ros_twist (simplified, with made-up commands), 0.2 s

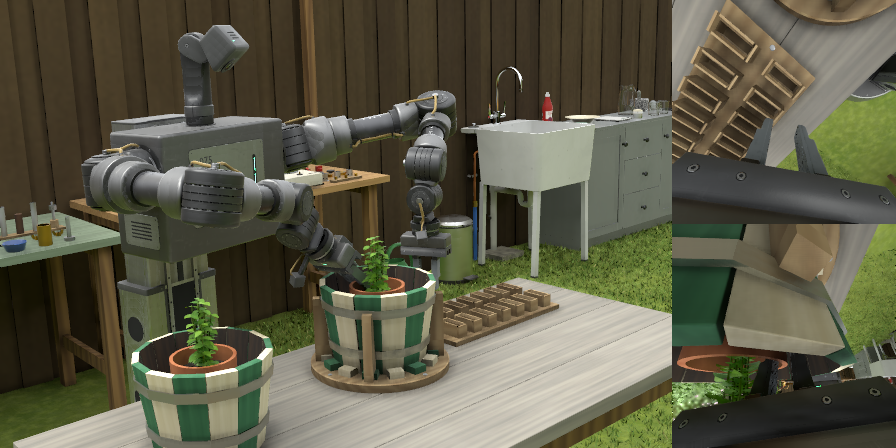R 421 94 169, 21 68 -71, -98 18 -11, 17. L 401 360 96, 1 0 -100, -96 -28 -1, 30. Base. Camera 1523 -1237 684, -64 73 -22, 76 65 -4

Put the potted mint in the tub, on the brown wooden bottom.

right_twist: {linear: {x: -0.017, y: -0.063, z: 0.067}, angular: {x: 0.00, y: 0.00, z: 0.00}}
right_gripper: {position: 0.017}
left_twist: {linear: {x: 0.000, y: 0.000, z: 0.000}, angular: {x: 0.00, y: 0.00, z: 0.00}}
left_gripper: {position: 0.030}
cmd_vel: {linear: {x: 0.000, y: 0.000}, angular: {z: 0.00}}
